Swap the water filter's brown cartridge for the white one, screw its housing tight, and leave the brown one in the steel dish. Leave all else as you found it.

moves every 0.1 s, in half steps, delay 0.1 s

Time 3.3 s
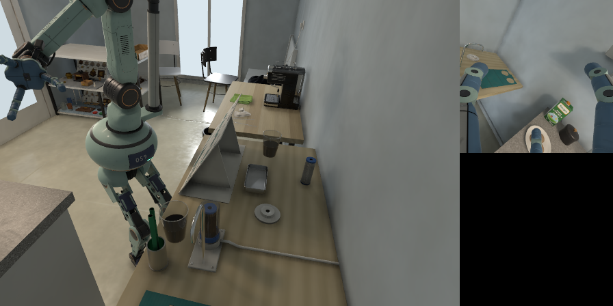C533 R377559406545507411411492455142t500418647i571541647m429541647e401510516

hold
B504500500
B515500500
B530500500
B544500500
B553500499
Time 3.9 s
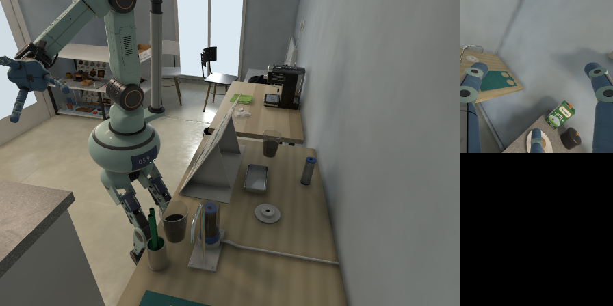C533 R386559400545507411411492455142t500418647i571541647m429541647e410510509

B558500499
B557500500
B552500500
B542500500
B531500500
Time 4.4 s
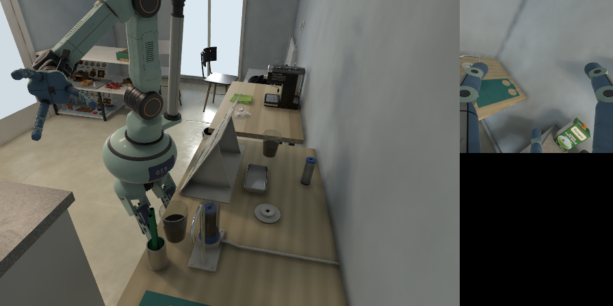C533 R410559381545507411411492455142t500418647i571541647m429541647e434510491

B517500500
hold
hold
hold
hold
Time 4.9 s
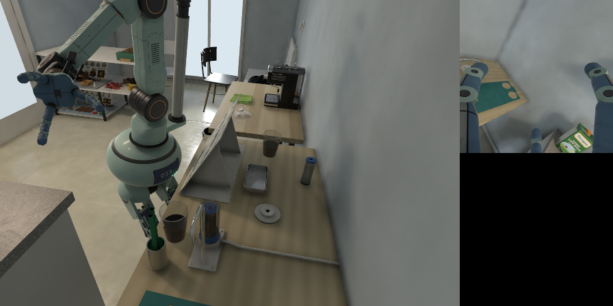C533 R412559379545507411411492455142t500418647i571541647m429541647e437510489

hold
hold
hold
R504502500506498500500t500505500i495497500m505497500
R512504497515498500500t500512500i490494500m510494500
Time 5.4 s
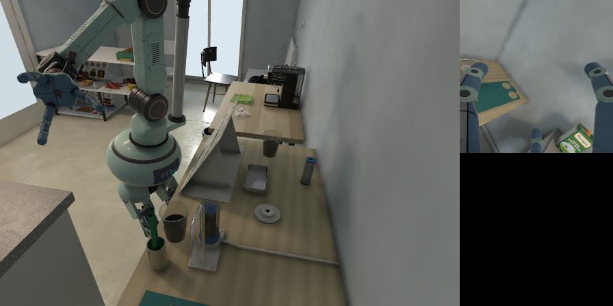C533 R413560379545508411411493454142t500420647i569540647m431540647e437510489

R521506498530496500500t500511500i490494500m510494500
R530512499546496501500t500509499i491495499m509495499
R540516497560498503500t500506500i491495500m509495500
R547518493570500506500t500505500i490495500m510495500
R553520493570504508500t500506500i490494500m510494500
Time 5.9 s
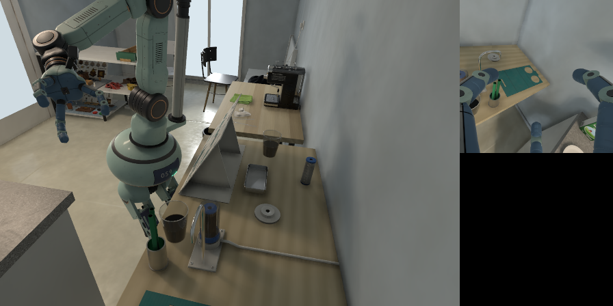C533 R423564378547548426413513453109t500435647i553531647m447531647e441510494

R558522493565508510500t500507500i490494500m510494500
R563526496551514509500t500508500i490494500m510494500
R568532496539516505500t500508500i491495500m509495500
R575536499522518500500t500508500i496498500m504498500
R581540501509518496500t500509500i496498500m504498500
